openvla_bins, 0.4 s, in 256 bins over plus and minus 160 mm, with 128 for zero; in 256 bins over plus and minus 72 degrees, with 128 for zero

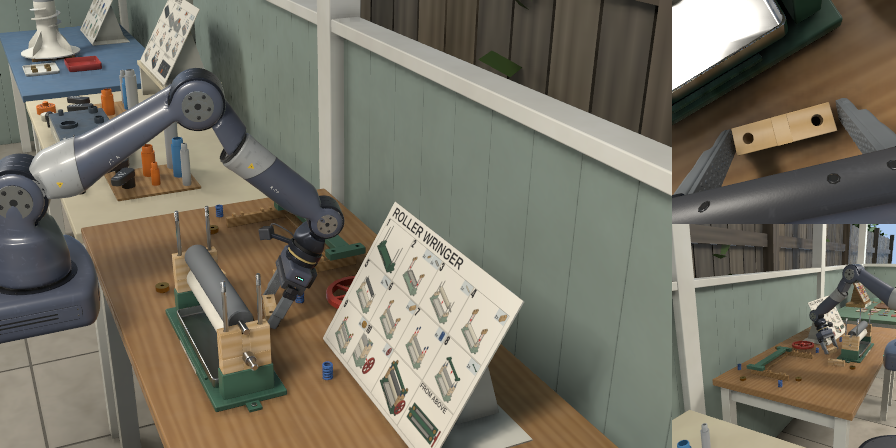R -132 171 1786, -49 83 28, -16 -40 90, 100. Base. Camera 898, -1 -91 -41

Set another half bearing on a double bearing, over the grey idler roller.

128 128 128 129 128 128 176 128 128 128
